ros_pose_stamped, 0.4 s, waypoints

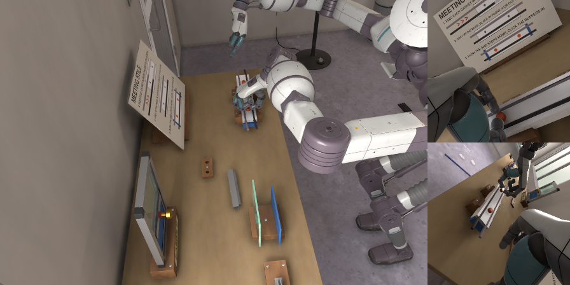R 741 -489 142, 44 0 -90, 3 100 1, 47, tips 22 12 153, 22 104 155, 9 55 93. L 705 -125 75, 0 0 -100, -99 -11 0, 0, tips 24 -45 134, 27 -75 136, 9 -56 79. Base. Camera 810 964 1024, 3 -70 -71, -99 5 -10
right_pose: {position: {x: 0.7405, y: -0.4891, z: 0.1419}, orientation: {x: 0.017, y: 0.974, z: 0.004, w: 0.225}}
right_gripper: {position: 0.0470}
right_thumb: {thumb_x: 0.0217, thumb_y: 0.0121, thumb_z: 0.1532}
right_index: {index_x: 0.0215, index_y: 0.1043, index_z: 0.1549}
right_middle: {middle_x: 0.0087, middle_y: 0.0548, middle_z: 0.0930}
left_pose: {position: {x: 0.7052, y: -0.1251, z: 0.0754}, orientation: {x: 0.745, y: -0.668, z: 0.001, w: 0.001}}
left_gripper: {position: 0.0004}
left_thumb: {thumb_x: 0.0240, thumb_y: -0.0445, thumb_z: 0.1338}
left_index: {index_x: 0.0265, index_y: -0.0747, index_z: 0.1355}
left_middle: {middle_x: 0.0088, middle_y: -0.0560, middle_z: 0.0791}
base: {forward: 0.0000, left: 0.0000, turn_left: 0.000}

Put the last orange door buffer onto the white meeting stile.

right_pose: {position: {x: 0.7403, y: -0.4889, z: 0.1428}, orientation: {x: 0.017, y: 0.974, z: 0.004, w: 0.225}}
right_gripper: {position: 0.0472}
right_thumb: {thumb_x: 0.0219, thumb_y: 0.0116, thumb_z: 0.1539}
right_index: {index_x: 0.0215, index_y: 0.1044, index_z: 0.1549}
right_middle: {middle_x: 0.0087, middle_y: 0.0547, middle_z: 0.0935}
left_pose: {position: {x: 0.7051, y: -0.1250, z: 0.0798}, orientation: {x: 0.745, y: -0.667, z: 0.002, w: 0.000}}
left_gripper: {position: 0.0000}
left_thumb: {thumb_x: 0.0251, thumb_y: -0.0504, thumb_z: 0.1311}
left_index: {index_x: 0.0280, index_y: -0.0682, index_z: 0.1333}
left_middle: {middle_x: 0.0088, middle_y: -0.0560, middle_z: 0.0799}
base: {forward: 0.0001, left: 0.0000, turn_left: 0.000}
